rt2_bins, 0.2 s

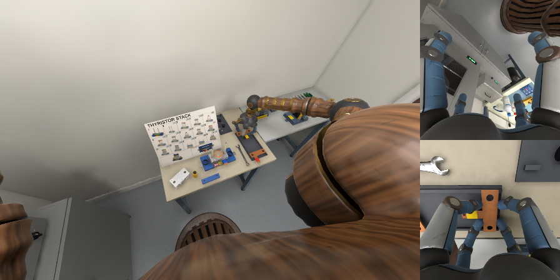R 611 -511 24, 0 0 -100, 70 -72 0, 50, tips 0 -35 180, 35 1 180, 1 34 180, -34 -1 180. L 127 526 514, 0 0 -100, 0 -100 0, 195, tips 0 110 179, 110 0 179, 0 -110 179, -110 0 179. Base. Head -22 55. Camera 102 -28 850, 53 -22 -82, -38 -93 0

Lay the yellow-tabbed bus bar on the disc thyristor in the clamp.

0 128 128 128 128 128 128 215 128 138 123 115 127 122 127 116 122 141 129 122 128 128 128 128 128 128 0 128 128 128 128 128 128 128 128 128 128 128 128 128 128 128 128 128
